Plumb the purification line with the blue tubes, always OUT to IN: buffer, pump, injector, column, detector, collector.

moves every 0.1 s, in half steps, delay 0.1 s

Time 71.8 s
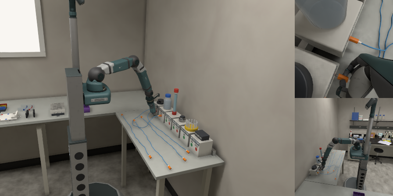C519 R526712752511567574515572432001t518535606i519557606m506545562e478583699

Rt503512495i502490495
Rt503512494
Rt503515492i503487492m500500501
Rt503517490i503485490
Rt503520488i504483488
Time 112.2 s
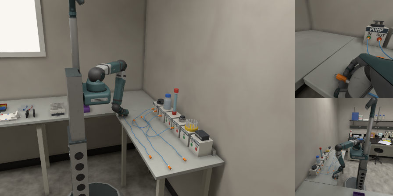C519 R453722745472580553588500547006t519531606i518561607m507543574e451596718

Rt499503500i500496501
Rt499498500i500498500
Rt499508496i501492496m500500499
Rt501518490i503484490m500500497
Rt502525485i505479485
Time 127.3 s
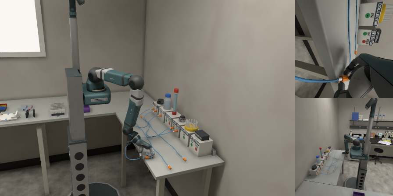C519 R512720573516566427598500521012t517528607i518565608m506544574e489595594

Rt501509496i502490494m500500497
Rt502511495i502490494
Rt501508497i501494497m500500497
R506496502500498500500t501509497i501493499m500500497
R513492506t501511496i501491497m500500497
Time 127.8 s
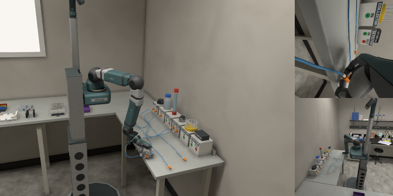C519 R512720573516566427598500521001t518534604i519557604m506544571e489595594

R523488508500496500500t502513494i502489495m500500497
R530484511500494500500m500500497
R535474514500492500500t501514492i502487494m500500497
R539466517500492500500t501514493i503487494m500500497
R537462515500492500500t501514493m500500498
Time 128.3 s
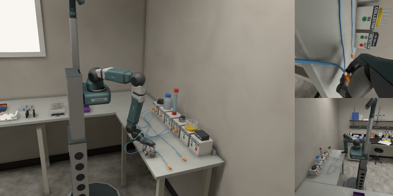C519 R521714576520566428596500527000t519540604i520550605m506545564e492589599

R532464513500494500500t501516491i503487492
R522472510500496500500i503486491
R513482506t501517490
Ri503485490
R502498501500500500500t501516490i503486491
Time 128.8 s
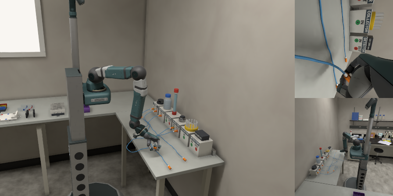C519 R526708578523566429595500530000t519540605i520550606m506545562e492582602

Rt500512493i502489493m500501499
Rm500501500
hold
R504510495504502501500t501513492m500500501
R508524486506504502500t501512493
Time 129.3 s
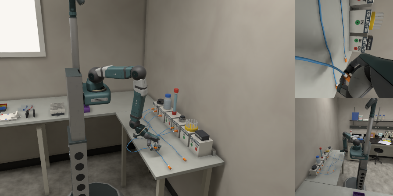C519 R526708578522567429595500530000t519540606i520550607m506546562e492582602

R512534479509506505500
R515538477511508505500
R514534479510508503500t501515491i503487491
R511528482508506502500t501516490i503486490
R507518490506504502500t500510495i501493495m500499502
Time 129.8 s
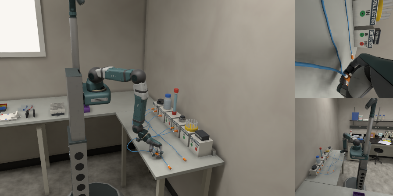C519 R529718572515573433597501523000t519541606i519550607m506546563e492588599

Rt498494502i499510501m500499503
Rt497477502i497525502m500497508
Rt496475502i497526502m500499506
Rt498481501i497519501m500500507
Rt500491500m500501505
